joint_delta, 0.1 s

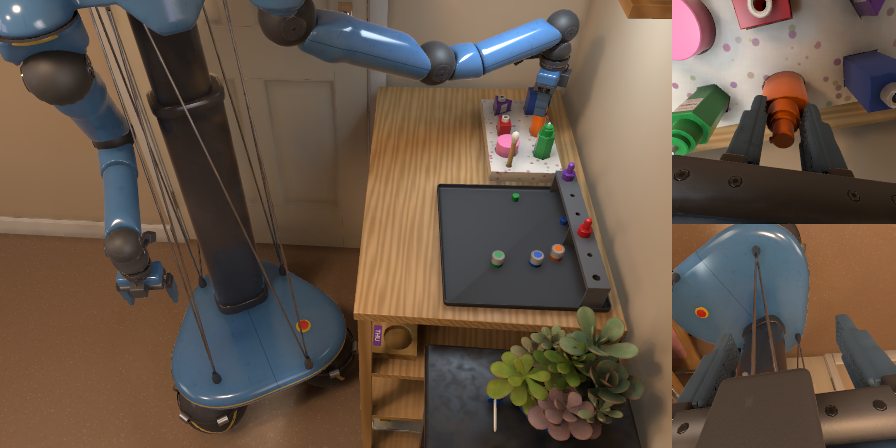R joints 8 -42 128 0 -94 12, 147 -228 726, -14 3 -99, -35 -94 2, 94. L joints 83 56 46 0 -101 -45, 159 847 935, 0 1 -100, -61 79 1, 33. Torso joints 638. Base. Camera 1098 -106 1821, -65 25 -72, 40 91 -5

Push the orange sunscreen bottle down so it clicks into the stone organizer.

R476500505500496524500 L500508445499538498500 T499 B500500500
